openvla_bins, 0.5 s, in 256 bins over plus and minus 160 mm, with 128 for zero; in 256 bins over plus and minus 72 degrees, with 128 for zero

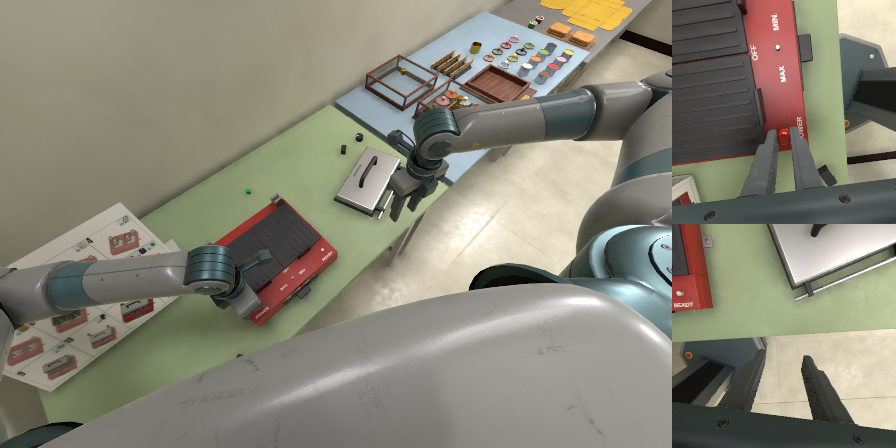R 179 -35 693, 0 49 87, 85 -45 26, 49. L -213 203 670, 1 48 88, 69 63 -35, 17. Base. Camera 780, 0 -49 -87

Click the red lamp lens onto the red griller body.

128 128 128 128 128 128 98 128 133 134 128 128 128 0 128 128 128
